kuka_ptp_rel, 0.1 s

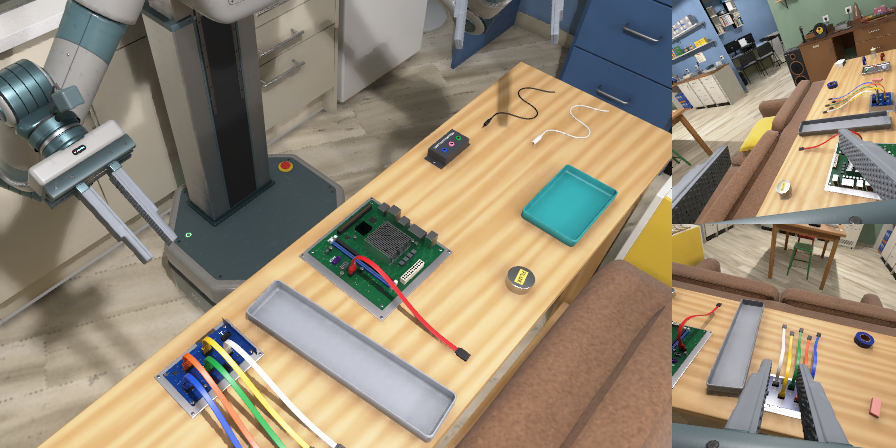R joints -4 40 48 136 -117 91 -1, 480 -527 205, 84 6 -54, 9 -100 3, 30. L joints 46 23 -19 124 -117 76 -12, 630 40 327, 52 -80 -31, -85 -46 -23, 128. Torso joints 689. Camera 977 -720 832, -43 47 -77, 73 68 2

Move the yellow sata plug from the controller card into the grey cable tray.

R: PTP_REL {A1 -0.81, A2 -0.67, A3 -1.27, A4 -1.00, A5 -2.08, A6 -0.33, A7 -0.13}
R: GRIP(24.9)
